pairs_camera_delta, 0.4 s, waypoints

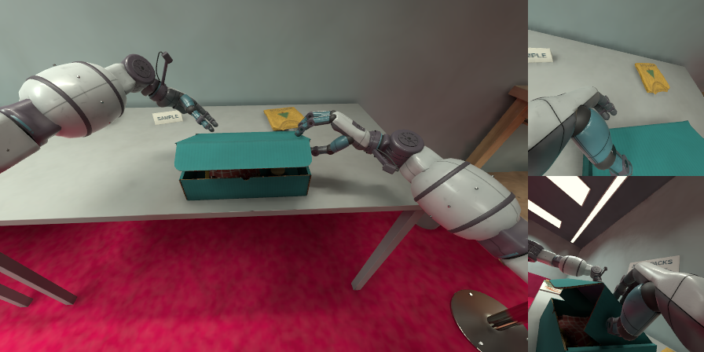R 124 -104 613, -84 25 49, -43 -85 -29, 38, tips 21 29 153, 30 89 155, 6 87 154. L -197 -184 738, 73 66 19, 4 23 -97, 97, tips 21 1 154, 30 -117 155, 6 -117 155. Base. Head -5 42. Camera 490, 0 -74 -67

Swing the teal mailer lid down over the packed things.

R: position x=+0 y=+0 z=+0 grip=-1 thumb thumb_x=+0 thumb_y=+0 thumb_z=+0 index index_x=+0 index_y=-2 index_z=+0 middle middle_x=+0 middle_y=+0 middle_z=+0 | L: position x=+0 y=+6 z=+2 rotation rx=-0.5 ry=-0.4 rz=-0.3 grip=-5 thumb thumb_x=+0 thumb_y=-1 thumb_z=+0 index index_x=+0 index_y=+1 index_z=+0 middle middle_x=+0 middle_y=+1 middle_z=+0 | base forward=+0 left=+0 turn_left=+0.0 | head pan=-0.1 tilt=-0.1
